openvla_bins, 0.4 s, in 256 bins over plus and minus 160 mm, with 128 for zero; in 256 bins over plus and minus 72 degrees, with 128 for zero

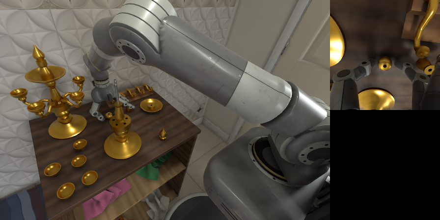R -278 23 799, -7 76 65, 75 -39 53, 49, tips 0 -37 176, 30 124 157, 0 35 178, -30 121 160. Base. Camera 571, 8 -77 -63

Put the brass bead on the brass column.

128 128 128 128 129 128 62 128 133 128 128 128 128 128 122 128 128 128 128 128 128 128
